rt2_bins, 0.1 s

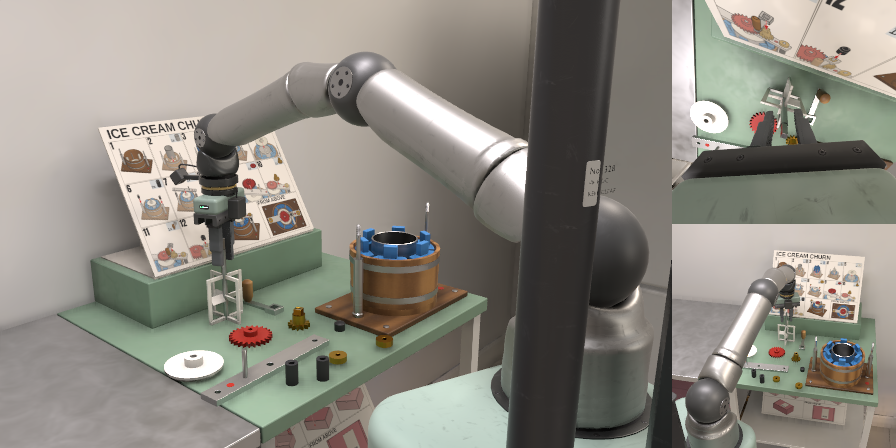R 719 172 126, 0 0 -100, 70 -72 -1, 29. Base. Camera -409 505 512, 86 -43 -27, -45 -89 -1

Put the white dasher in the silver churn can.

0 128 128 128 127 127 128 255 128 128 128
